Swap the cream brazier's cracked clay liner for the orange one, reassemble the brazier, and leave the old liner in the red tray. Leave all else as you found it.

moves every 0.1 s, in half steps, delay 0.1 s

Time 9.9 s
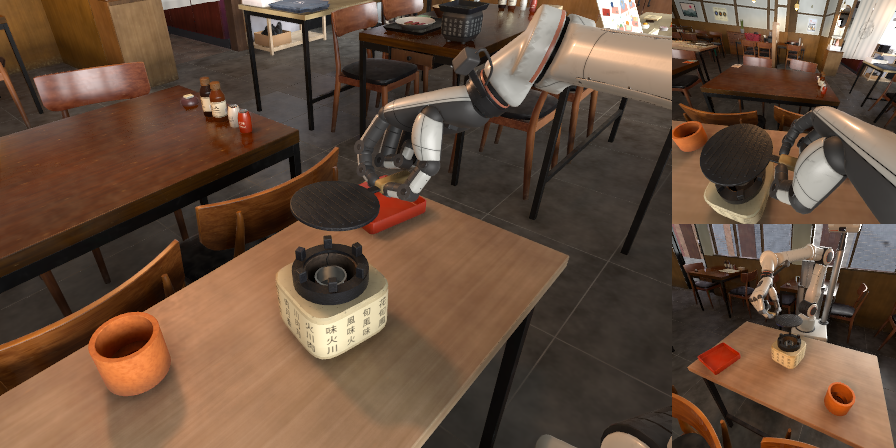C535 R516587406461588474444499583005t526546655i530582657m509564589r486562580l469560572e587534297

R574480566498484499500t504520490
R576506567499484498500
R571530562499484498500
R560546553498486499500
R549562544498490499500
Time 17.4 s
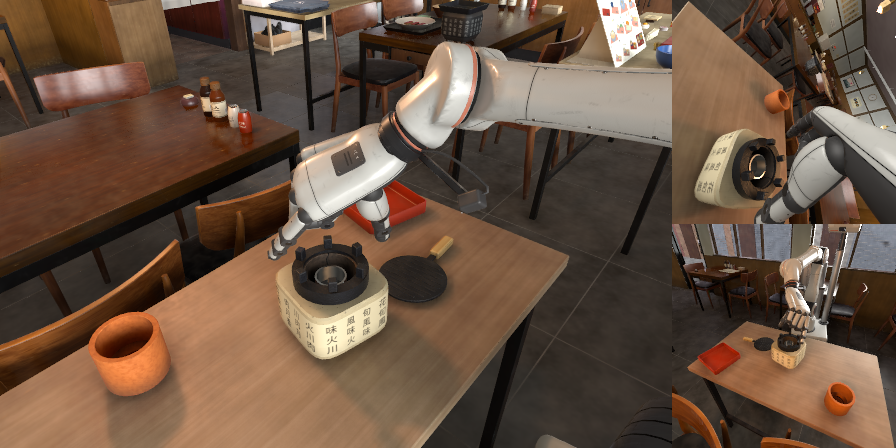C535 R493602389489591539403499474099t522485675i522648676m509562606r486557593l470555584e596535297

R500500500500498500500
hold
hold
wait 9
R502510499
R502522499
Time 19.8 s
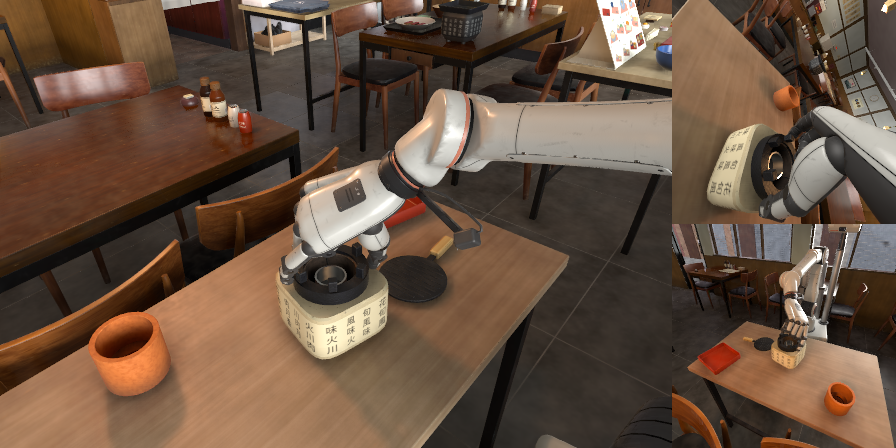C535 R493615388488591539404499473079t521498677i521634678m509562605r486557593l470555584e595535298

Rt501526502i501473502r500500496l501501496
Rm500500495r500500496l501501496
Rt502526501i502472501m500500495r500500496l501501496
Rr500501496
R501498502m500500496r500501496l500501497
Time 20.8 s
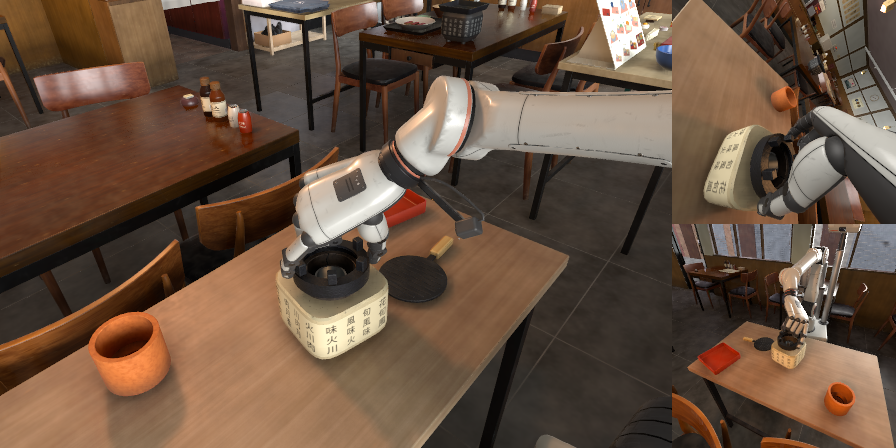C535 R493607389488592539403499474077t524499677i522633678m509562591r486558581l469558574e596535298

R496432564500508500500m500502498r500502499l500501499
R493458588500512500500
R489484597500512500500
R490504601502512499500
R492518598502512499500
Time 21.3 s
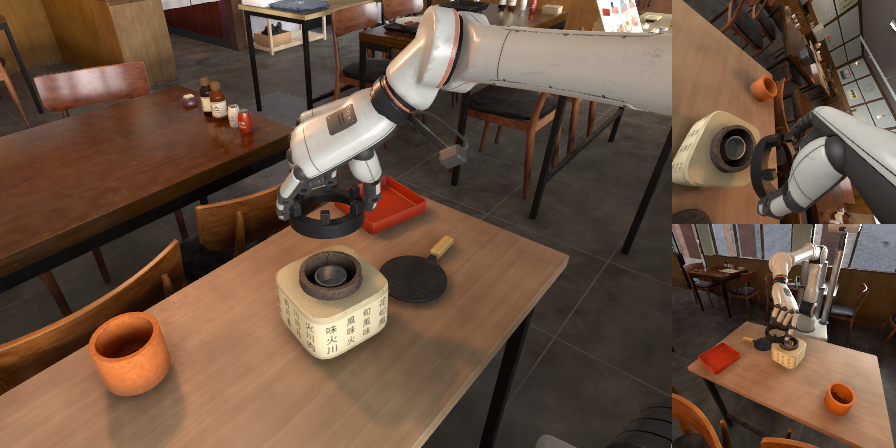C535 R491596410492592538402499482078t524499677i522633678m509564589r486560580l469559572e584532311

R492536592502512501500t497526501r500501499
R494550583504510501500
R495568566504508501500
R496580549505506503500
R497586530503504503500
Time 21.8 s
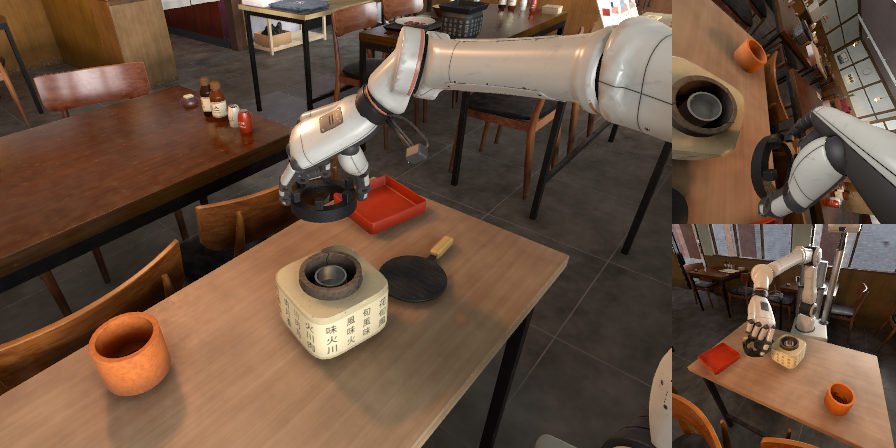C535 R489611432496592539400500491078t522499677i522633678m509564589r486561579l469560572e575534327

R499586517502504501500
R502570506
R502550499
R503526497
R501514496
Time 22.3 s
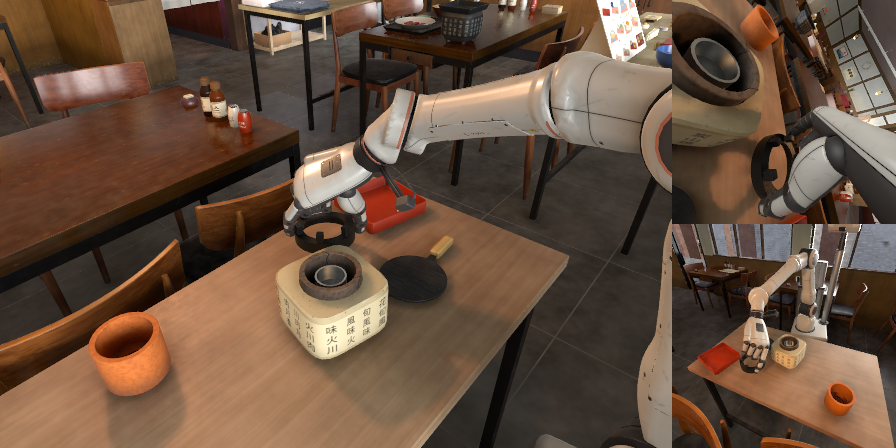C535 R489631436497592539400499494078t522499677i522633678m509564589r486561579l469560572e572535333

R501502498
R501498496
hold
R501494498
hold
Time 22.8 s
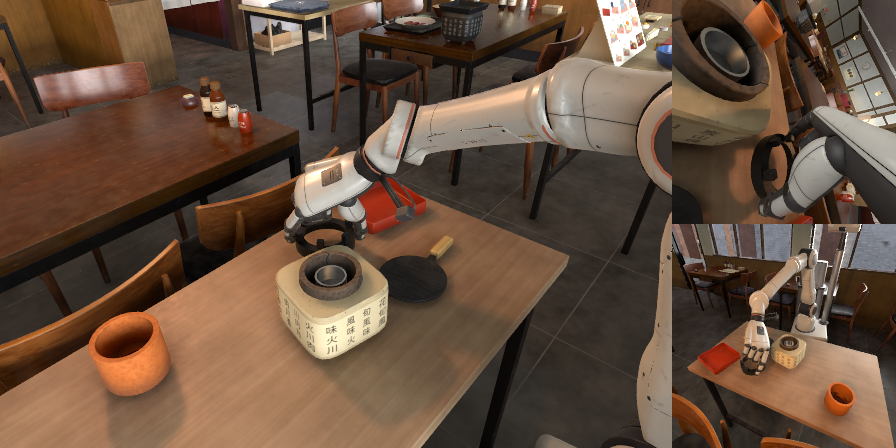C535 R489633436497592540400499494078t522499677i522633678m509564589r486561579l469560572e572535333

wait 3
R503492497
R503490497
hold
R501494498
hold
R501496498502500499500
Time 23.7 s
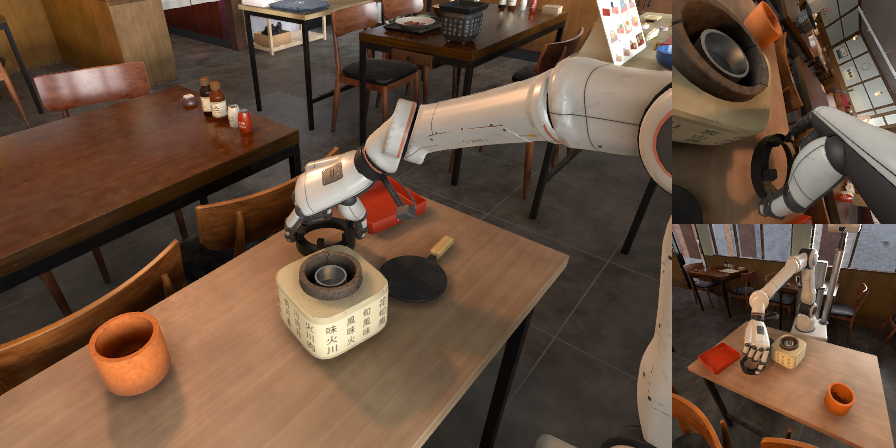C535 R489633436497592540400499494078t522499677i522633678m509564589r486561579l469560572e572535333

R501504498504500501500
R501514496507500502500
R503518495
R503516495504500501500
R503514497
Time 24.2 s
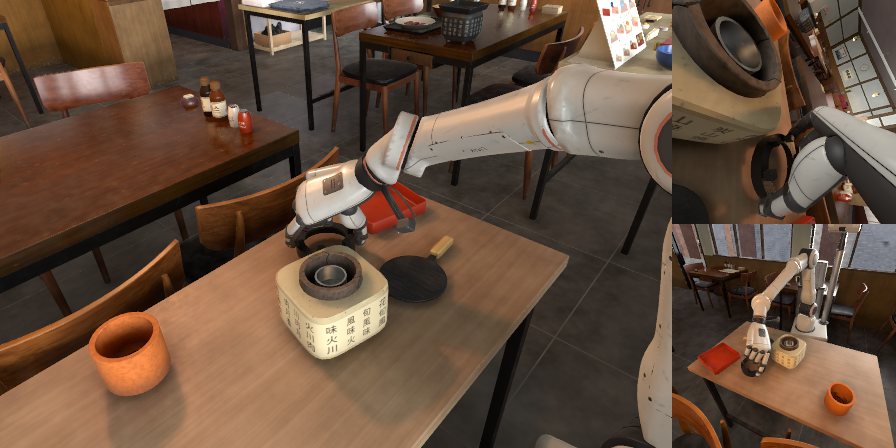C535 R489637436496590543400499494078t522499677i522633678m509564589r486561579l469560572e572535333

R501512498
hold
R501496498
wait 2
R502500499t499523501i501476501
Rt499516502i500486502m500499502r499500500
Rt499502501i500496502m500499507r500499502l501499502
Rt500490499i500511499m500501510r500498505l502497504
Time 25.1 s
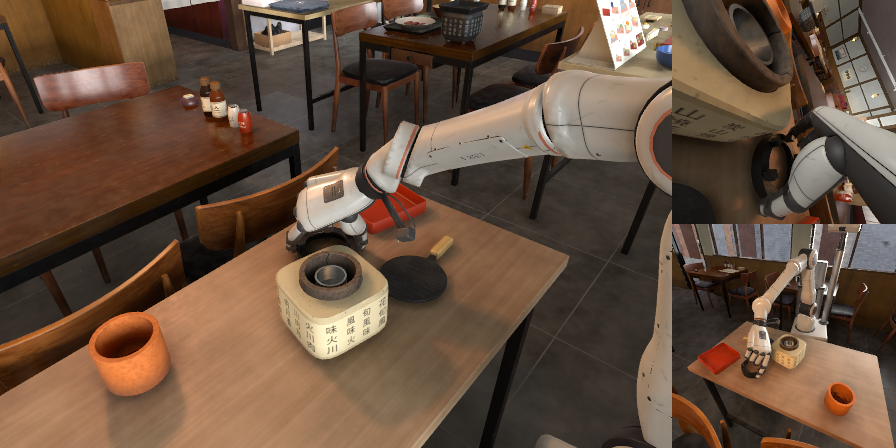C535 R489639436496590544400499494078t521499678i522634679m509563590r486561580l469559572e572536333

Rt501491499i500510499m500500509r500496509l501498506
Rt500488498m500500508r500498510l501498509
Ri500506498m500498506
Rm500499504r500501504l501499505
Rr500500503l500500502
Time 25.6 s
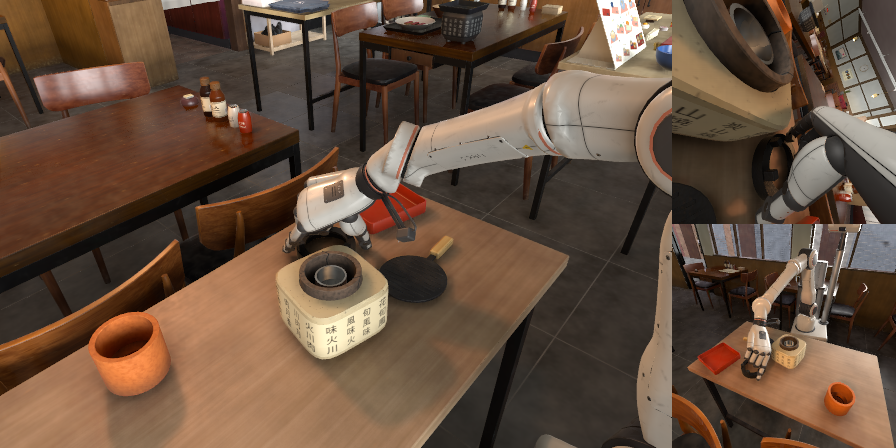C535 R489639436496590544400499494097t521485675i522645677m509562604r486557592l470556583e572536333

hold
Ri500505498l500500501
Ri500506498
hold
Ri500504498
Ri499500500
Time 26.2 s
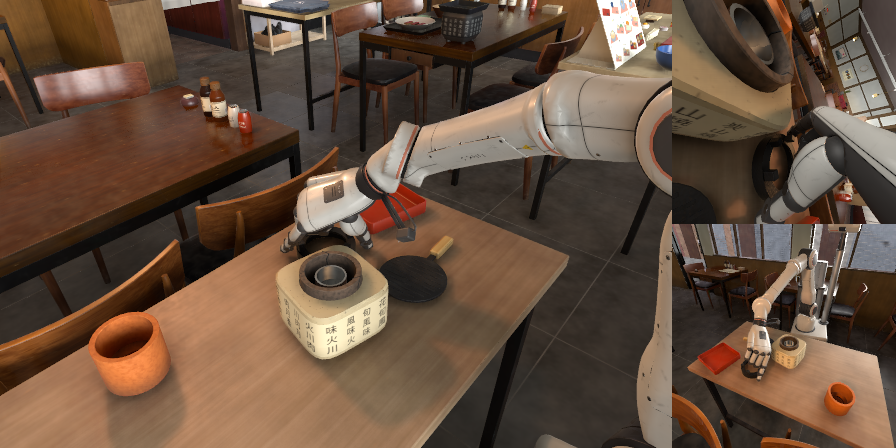C535 R489639436496590544400499494099t521485675i522647677m509562605r486557594l470556585e572536333

Ri500499500
Ri500502499
hold
Ri500501500
hold
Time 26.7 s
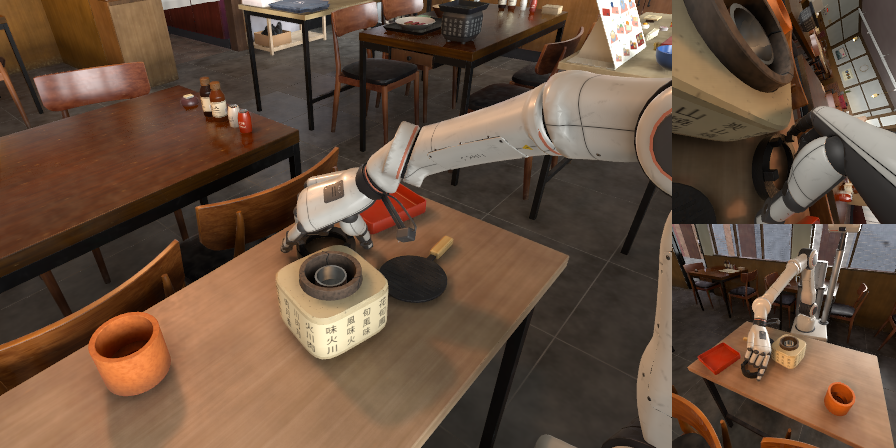C535 R489639436496590544400499494100t521485675i521649676m509562605r486557594l470556585e572536333

hold
R501478498
R501456496
R501432489500498500500
R503422480t500508502i500497501
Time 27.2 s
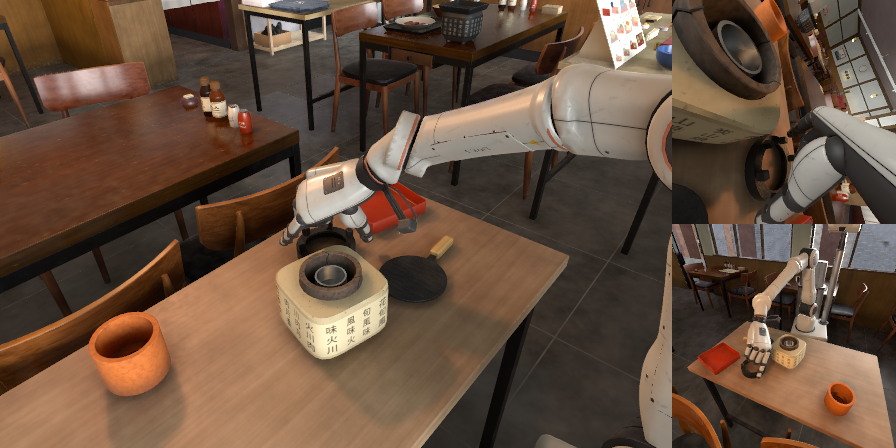C535 R489631435496590544400499493099t521485675i521649676m509562605r486557594l470556585e574535330

R505424469498496501500t500514502i500492502
R504436459498494499500t500516501i500489502
R505452455498494499500t500511500i500489501
R506462450498494499500t500509500i500489500
R507472452498494499500t500511500i500490500
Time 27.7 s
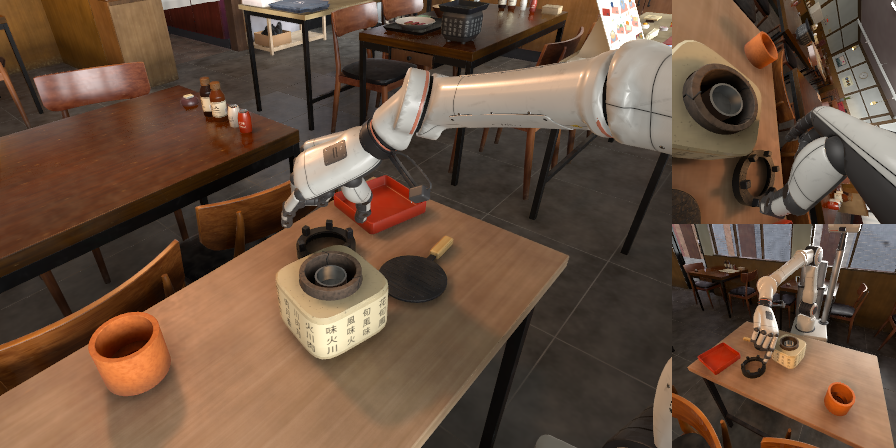C535 R491614423494590543401499488069t521505677i522630678m509562605r486557594l470556585e580533319

R505478453498494499500t500512500i500490500
R504486457498496499500t500510500i500490500
R504490459498496499500t500509500i500490500
R506492463498494501500t500508500i500490500
R504492465t500509500i500489500
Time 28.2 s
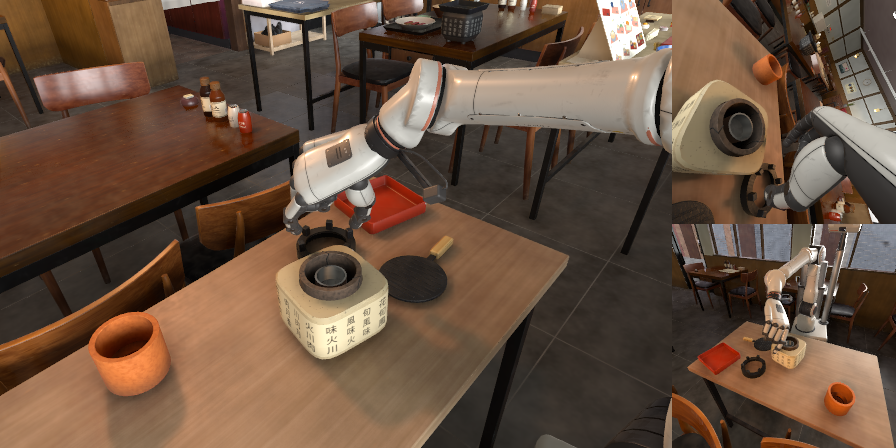C535 R491611411492590542401499483045t521521677i522614679m509562605r486557594l470556585e585532311

R504492463498496499500t500509500i500489500
R504494463498496499500t500509500i500487500
R505494467499496498500t500510500i500487500
R504494465499494498500t500508500i500493500
R504494465t500504499i500496499
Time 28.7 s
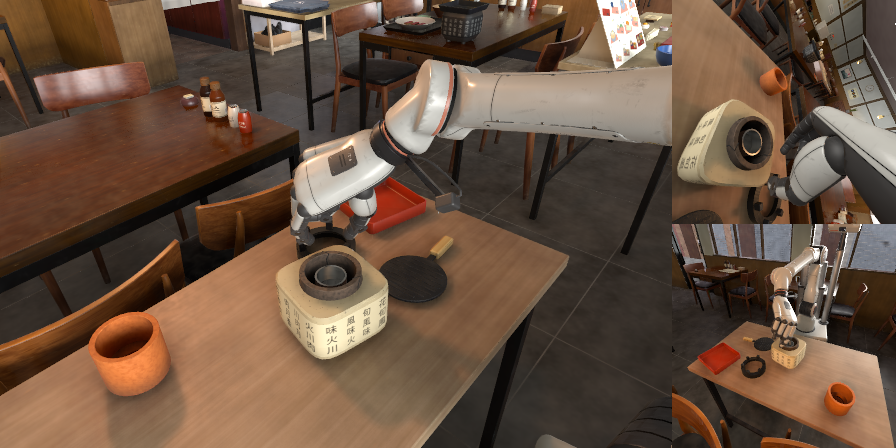C535 R492610402491591541402500479024t521534677i522597679m509562605r486557594l470556585e589533305

R504494465498496501500i500496499r500500499
R504496465498496501500t500501500i499499500
R504494465498496499500
R504494465498494499500
R503494468
